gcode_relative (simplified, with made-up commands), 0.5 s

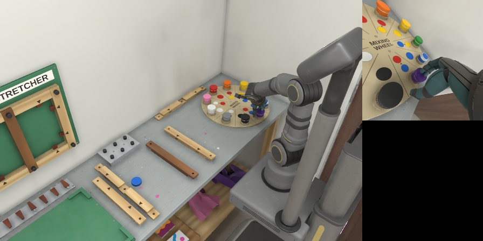R 320 -226 50, 1 -3 -100, 8 -100 3, 47, tips 13 10 104, 18 69 105, 3 69 104. Base. Camera -224 878 1019, 52 -55 -65, -74 -68 -1

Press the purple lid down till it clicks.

G91 G1 X10.2 Y39.8 Z36.1 A0.0 B0.3 C4.7 S50.5
M100 (thumb) -0.1 -2.2 0.0
M100 (index) 0.0 3.6 0.3
M100 (middle) 0.4 2.4 0.6
